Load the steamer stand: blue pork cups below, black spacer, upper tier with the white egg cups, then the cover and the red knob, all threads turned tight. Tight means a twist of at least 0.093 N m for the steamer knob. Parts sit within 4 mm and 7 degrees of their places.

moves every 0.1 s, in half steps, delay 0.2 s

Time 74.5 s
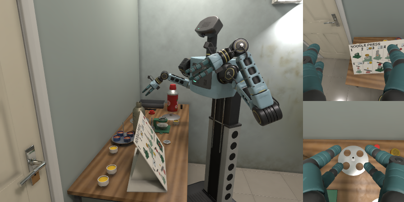C516 R499607688429569516522500597040t519471631i519528631m481528631r481472631e614591664 L542537475413550501511516598112t519566631i519434631m481434631r481566631e619577457

B471511416
B472510419
B474509424
B476508430
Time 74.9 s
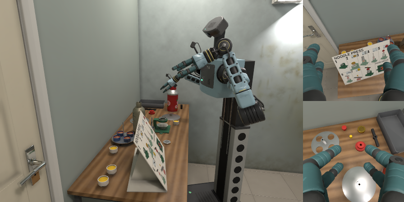C516 R541607710435569533545500589040t519471631i519528631m481528631r481472631e647591660 L532537494416550522534516593112t519566631i519434631m481434631r481566631e602577458

B478507437
B481506444
B484506453
B487504463
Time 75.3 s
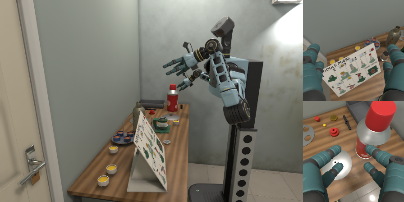C516 R578607721443569545562500579040t519471631i519528631m481528631r481472631e671591651 L527537510422550538551516584112t519566631i519434631m481434631r481566631e589577461

B490503473
B494502483
hold
hold
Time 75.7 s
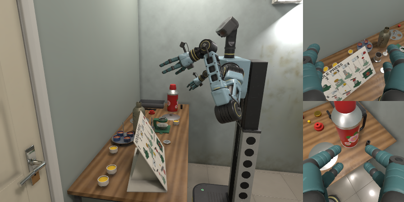C516 R598607723447568550569500572040t519471631i519528631m481528631r481472631e681591646 L526537518426550546559516579112t519566631i519434631m481434631r481566631e584577463

hold
hold
hold
hold
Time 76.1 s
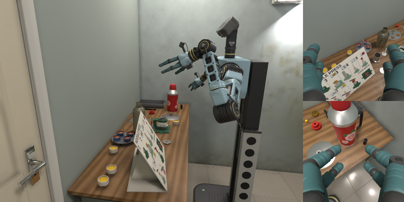C516 R598607723448569551570500572040t519471631i519528631m481528631r481472631e681591646 L525537519426550546560516579112t519566631i519434631m481434631r481566631e584577463

R497518518
R490540539502500501500
R481568566503500503500
R478586584503500503500
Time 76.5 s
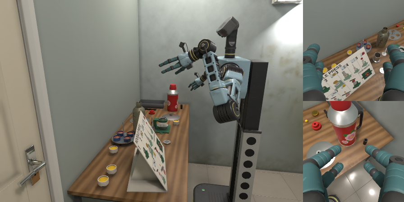C516 R598608724448568551570500572040t519471631i519528631m481528631r481472631e680592647 L525537519426550546560516579112t519566631i519434631m481434631r481566631e584577463

R478598595504500506500
R478602599506502507500e456522549
R475604600508502508500
R472604599508502506500
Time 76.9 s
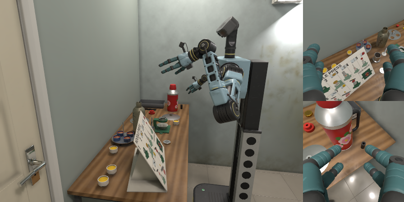C516 R595622738446566552569501572040t519471631i519528631m481528631r481472631e674596654 L525537519426550546560516579112t519566631i519434631m481434631r481566631e584577463

R465602594508502506500
R461598588507502505500
R460584574507502505500
R465568557
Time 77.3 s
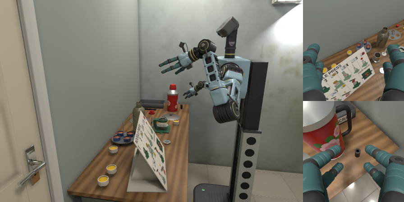C516 R590636752444563554570500572040t519471631i519528631m481528631r481472631e667598661 L525537519426550546560516579112t519566631i519434631m481434631r481566631e584577463

R476542536
R489520517502500501500
hold
hold
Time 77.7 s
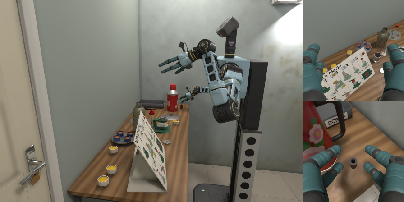C516 R584649763443560556570500571040t519471631i519528631m481528631r481472631e656599670 L525537519426550546560516579112t519566631i519434631m481434631r481566631e584577463

hold
hold
R493514506
R485528511
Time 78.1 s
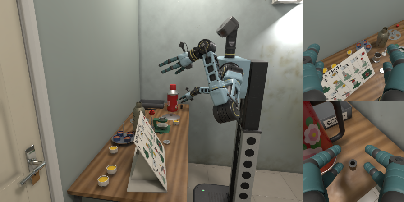C516 R584649763443560556570500571040t519471631i519528631m481528631r481472631e656599670 L525537519426550546560516579112t519566631i519434631m481434631r481566631e584577463

R479544515
R482550512
R488546508
R497538503t500507500i500494500m500494500r500506500
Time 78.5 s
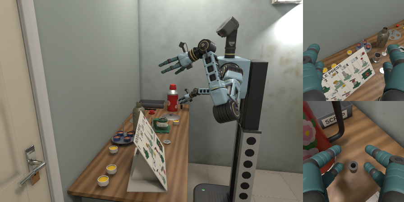C516 R581655765443560556570500572040t519471631i519528631m481528631r481472631e652600672 L525537519426550546560516579112t519566631i519434631m481434631r481566631e584577463

R500524500t500513500i500488500m500488500r500512500
R503514499i500488500m500488500r500512500
R503506499t500507498i500490497m500490497r500510497
Rt500503500i500496500m500496500r500504500
